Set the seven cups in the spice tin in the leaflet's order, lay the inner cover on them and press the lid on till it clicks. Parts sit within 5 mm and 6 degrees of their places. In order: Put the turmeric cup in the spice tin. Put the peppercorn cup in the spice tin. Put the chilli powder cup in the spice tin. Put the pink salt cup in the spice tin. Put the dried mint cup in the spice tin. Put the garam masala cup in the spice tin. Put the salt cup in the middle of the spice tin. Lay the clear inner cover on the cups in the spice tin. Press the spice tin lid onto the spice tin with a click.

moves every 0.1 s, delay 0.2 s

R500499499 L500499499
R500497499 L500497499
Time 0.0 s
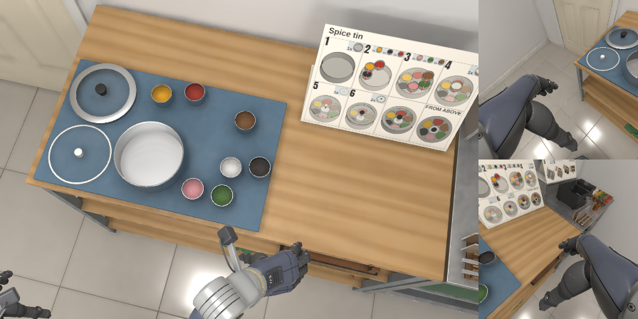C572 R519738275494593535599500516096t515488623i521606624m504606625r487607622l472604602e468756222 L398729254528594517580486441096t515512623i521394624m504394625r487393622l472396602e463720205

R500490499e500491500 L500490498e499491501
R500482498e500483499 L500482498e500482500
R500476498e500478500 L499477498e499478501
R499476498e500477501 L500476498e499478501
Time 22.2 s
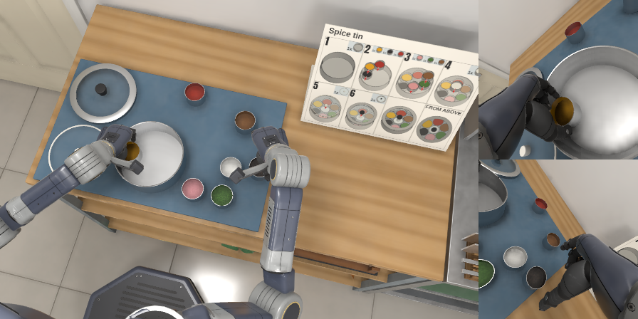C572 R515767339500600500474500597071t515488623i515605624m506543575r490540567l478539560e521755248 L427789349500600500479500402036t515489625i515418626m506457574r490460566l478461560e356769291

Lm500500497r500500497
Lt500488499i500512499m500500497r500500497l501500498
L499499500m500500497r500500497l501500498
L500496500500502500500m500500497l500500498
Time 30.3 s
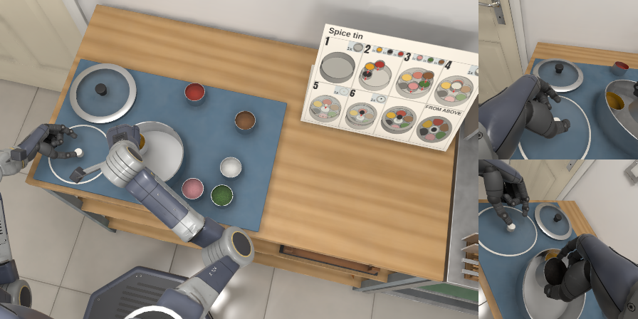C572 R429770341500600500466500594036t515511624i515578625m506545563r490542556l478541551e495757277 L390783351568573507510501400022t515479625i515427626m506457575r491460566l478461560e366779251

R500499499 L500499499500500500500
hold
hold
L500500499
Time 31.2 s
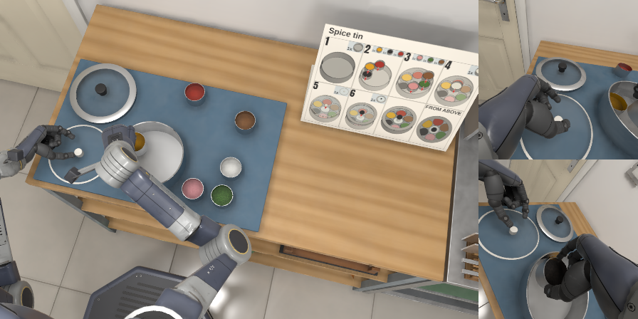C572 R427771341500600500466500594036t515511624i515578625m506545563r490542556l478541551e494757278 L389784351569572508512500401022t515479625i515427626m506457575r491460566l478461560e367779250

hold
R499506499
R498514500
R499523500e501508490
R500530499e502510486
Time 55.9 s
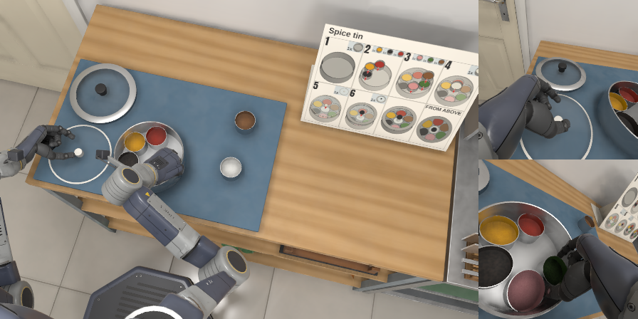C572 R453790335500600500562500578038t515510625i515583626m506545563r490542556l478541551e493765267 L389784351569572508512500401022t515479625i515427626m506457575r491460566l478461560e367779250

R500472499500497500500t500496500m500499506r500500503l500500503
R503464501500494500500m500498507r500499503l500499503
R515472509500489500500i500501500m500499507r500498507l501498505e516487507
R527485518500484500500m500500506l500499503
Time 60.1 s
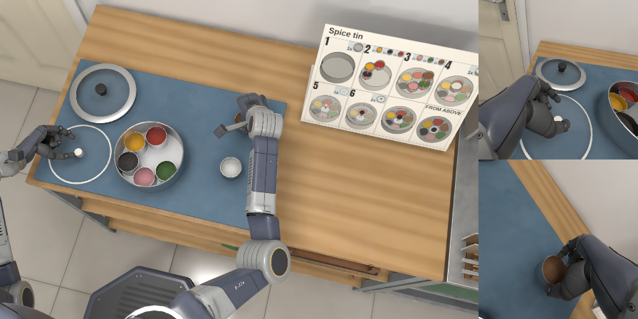C572 R506791373500600500476500597034t515513624i515580625m506543571r490540563l479539556e514748271 L389784351569572508512500401022t515479625i515427626m506457575r491460566l478461560e367779250

Ri501488499m500500497r500500497l500500498
hold
Rm500500497r500501497l500501498
hold
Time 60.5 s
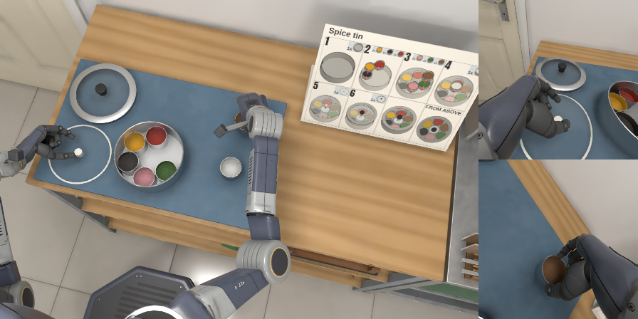C572 R506791373500600500476500597034t515513625i515580625m506543567r490540559l479540553e515748271 L389784351569572508512500401022t515479625i515427626m506457575r491460566l478461560e367779250

R499495498
R499489498t501513499m500501498r499501499l500501499e505494501
R500479499
R500466499
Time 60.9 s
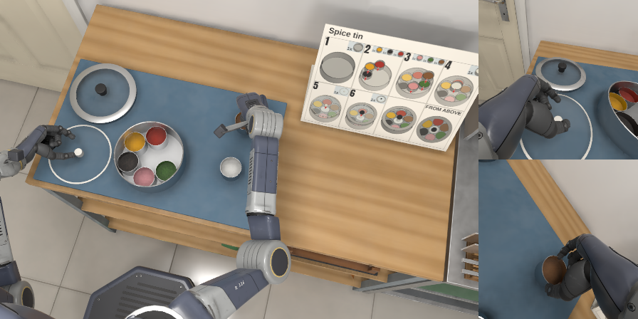C572 R506789373500600500476500597034t515513625i515580625m506543564r490541557l479541552e516747271 L389784351569572508512500401022t515479625i515427626m506457575r491460566l478461560e367779250

R491463495500499500500m500501499r500502499
R477468489500498500500
R464478483500498500500
R457488480499498500500e498506496
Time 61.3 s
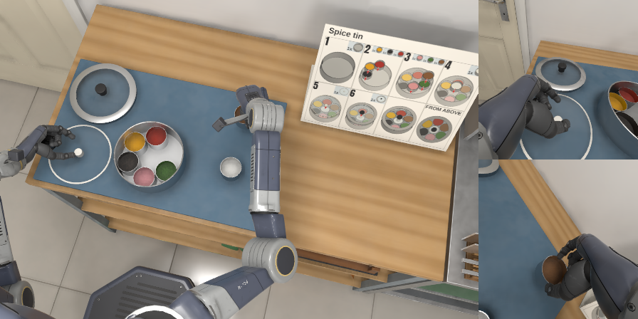C572 R504776371500600501475499597034t515513625i515580625m506545563r490543556l478541551e518744271 L389784351569572508512500401022t515479625i515427626m506457575r491460566l478461560e367779250

R454493478499498500500e497507497
R454494478500498500500e495507498
R454495479500497500500
R454496479
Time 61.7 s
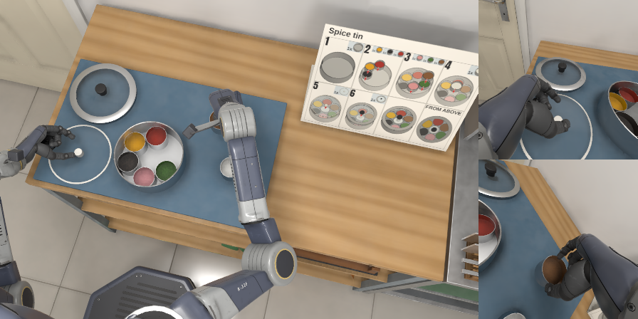C572 R485771363500600501473500596034t515513625i515580625m506545562r490543556l478541551e517747269 L389784351569572508512500401022t515479625i515427626m506457575r491460566l478461560e367779250

R455498479499498501500
R458500480500498501500
R467501484500498500500
R479500489
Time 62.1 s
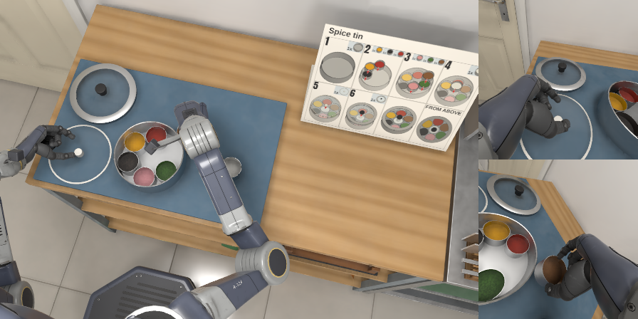C572 R465770354500600500469499595034t515513625i515580625m506545562r490543556l478541551e512751270 L389784351569572508512500401022t515479625i515427626m506457575r491460566l478461560e367779250

R488500493e499499503
hold
hold
hold
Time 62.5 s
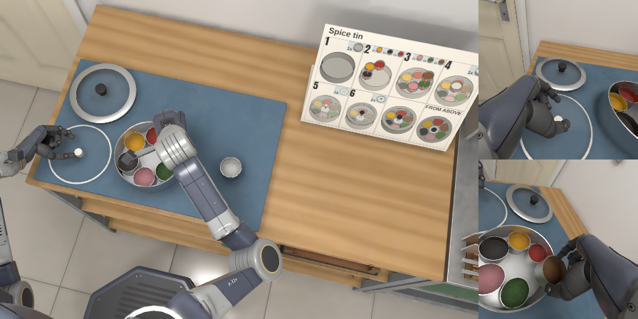C572 R456770350500600500468500595034t515513625i515580625m506545562r490543556l478541551e511751271 L389784351569572508512500401022t515479625i515427626m506457575r491460566l478461560e367779250

hold
R499506500
R499515500
R499524499
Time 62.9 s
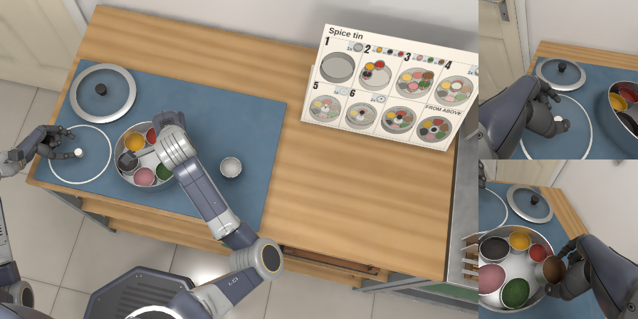C572 R456770350500600500468500595034t515513625i515580625m506545562r490543556l478541551e511752271 L389784351569572508512500401022t515479625i515427626m506457575r491460566l478461560e367779250

R500530499t502512499
R501529498
R501524497
R501518498
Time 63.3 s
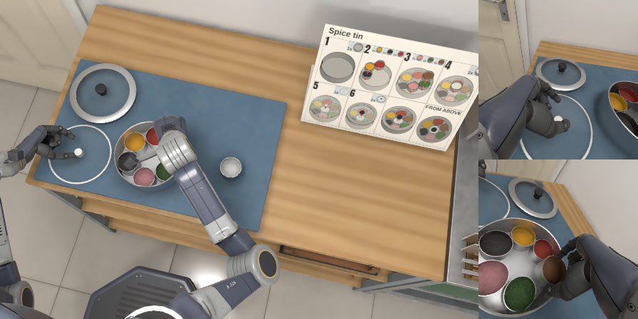C572 R456782350500600500468500595034t515513625i515580625m506545562r490543556l478541551e508757266 L389784351569572508512500401022t515479625i515427626m506457575r491460566l478461560e367779250

R500513498t500509499i500491499
R500506499t500503500i500497500e501500498
R500502499t500499500i500501500
Rt500498500i500502500
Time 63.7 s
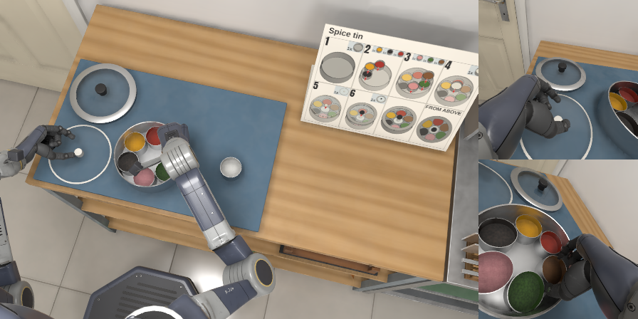C572 R456790350500600500468500595035t516513625i515580625m506545562r490543556l478541551e507760263 L389784351569572508512500401022t515479625i515427626m506457575r491460566l478461560e367779250

Rt500498500i500502500
hold
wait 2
R499493499
R499486499t500495500i500505500m500500501r500499501l500500501
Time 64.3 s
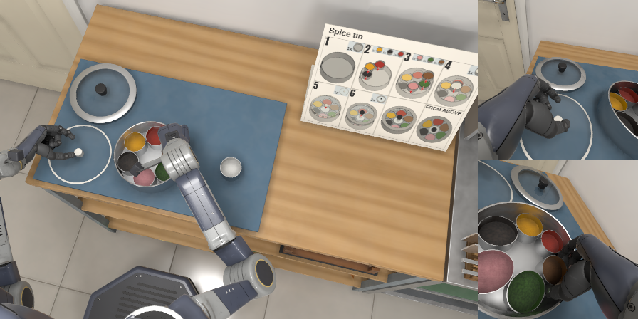C572 R456790350500600500468500595038t516510625i515583625m506545562r490543556l478541551e507759263 L389784351569572508512500401022t515479625i515427626m506457575r491460566l478461560e367779250

R500475499m500499505r500498504l500499503
R503467498m500498507r500499503
R515471494500502500500m500498508r500498506l501498506
R530481491500503500500m500500506r500499504l500500504e515495490
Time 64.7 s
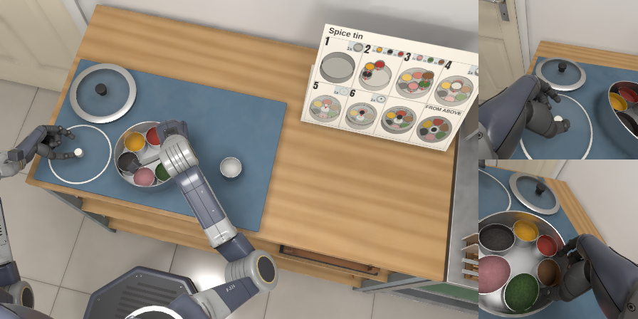C572 R457780350500600500468500595044t515506625i515587625m506544567r490542559l478541553e509756266 L389784351569572508512500401022t515479625i515427626m506457575r491460566l478461560e367779250

R540492488500504500500t499500500m500500505l500500503e516500479
R545499486500504500500r500500502l500500502
R546502485500503500500r500500502
R545503486500503500500t500501500r500500502
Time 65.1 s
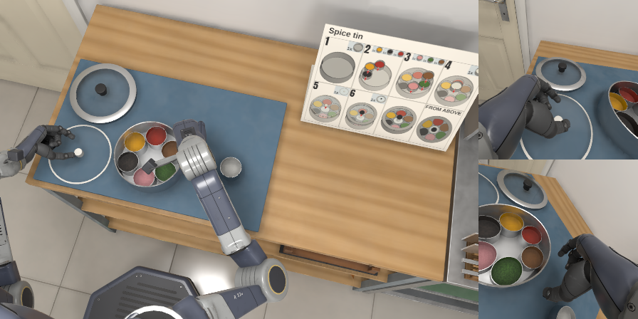C572 R470775346500600501473499596045t515505625i515587625m506543573r490541563l478540557e514756261 L389784351569572508512500401022t515479625i515427626m506457575r491460566l478461560e367779250

R542503487499504500500r500500502l501500501
R536503488499503500500e506501481
R526503491500502499500e505499486
R515502495
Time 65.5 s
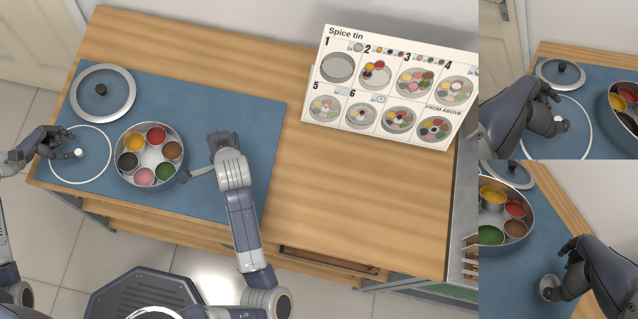C572 R490777340499600500478499598044t515506625i515587625m506543574r490540565l479540559e517759248 L389784351569572508512500401022t515479625i515427626m506457575r491460566l478461560e367779250

R506500497500501500500l500499500
hold
hold
hold
